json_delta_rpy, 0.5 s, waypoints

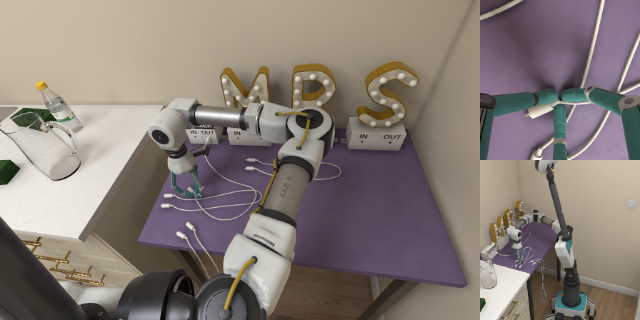R 513 -22 11, 0 0 -100, -99 16 0, 6, tips 0 -10 199, 8 4 199, -9 5 199. Base. Camera 6 -276 696, 68 11 -72, 2 -99 -13

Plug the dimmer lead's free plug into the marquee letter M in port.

{"arm": {"position": {"x": 0.2, "y": -0.1, "z": 3.4}, "rotation": {"roll": 0.0, "pitch": 0.1, "yaw": 0.1}, "grip": 0.00, "thumb": {"thumb_x": 0.0, "thumb_y": 6.8, "thumb_z": -1.7}, "index": {"index_x": -6.8, "index_y": -3.6, "index_z": -3.0}, "middle": {"middle_x": 8.0, "middle_y": -4.7, "middle_z": -2.8}}, "base": {"forward": 0.0, "left": 0.1, "turn_left": 0.0}}
